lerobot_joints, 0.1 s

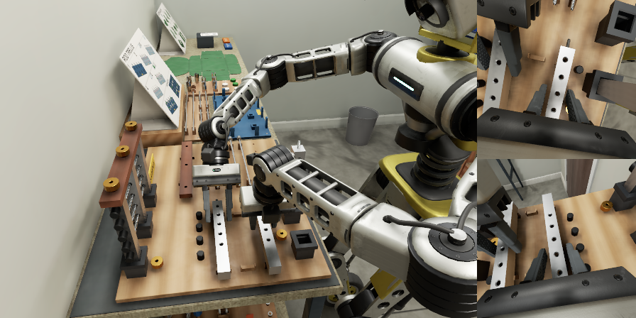R joints 77 17 -94 69 -64 45 -57, 524 66 897, 3 71 -71, 100 0 4, 38. L joints 79 41 -91 105 -94 71 -26, 423 96 895, 1 -26 -97, -100 0 0, 38. Torso joints 421. Base. Camera 538 584 1419, -10 -82 -57, -99 12 -1
{"right_j1.pos": 76.9, "right_j2.pos": 17.5, "right_j3.pos": -94.1, "right_j4.pos": 68.8, "right_j5.pos": -63.6, "right_j6.pos": 44.7, "right_j7.pos": -56.5, "right_grip.pos": 35, "left_j1.pos": 78.8, "left_j2.pos": 40.8, "left_j3.pos": -90.9, "left_j4.pos": 105.4, "left_j5.pos": -94.1, "left_j6.pos": 70.7, "left_j7.pos": -26.0, "left_grip.pos": 34, "t1.pos": 421.4, "forward.pos": 0.0, "left.pos": 0.0, "turn_left.pos": 0.0}

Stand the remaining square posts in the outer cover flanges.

{"right_j1.pos": 76.9, "right_j2.pos": 17.5, "right_j3.pos": -94.1, "right_j4.pos": 68.7, "right_j5.pos": -63.6, "right_j6.pos": 44.7, "right_j7.pos": -56.6, "right_grip.pos": 0, "left_j1.pos": 78.8, "left_j2.pos": 40.8, "left_j3.pos": -90.9, "left_j4.pos": 105.3, "left_j5.pos": -94.1, "left_j6.pos": 70.7, "left_j7.pos": -26.1, "left_grip.pos": 0, "t1.pos": 421.4, "forward.pos": 0.0, "left.pos": 0.0, "turn_left.pos": 0.0}
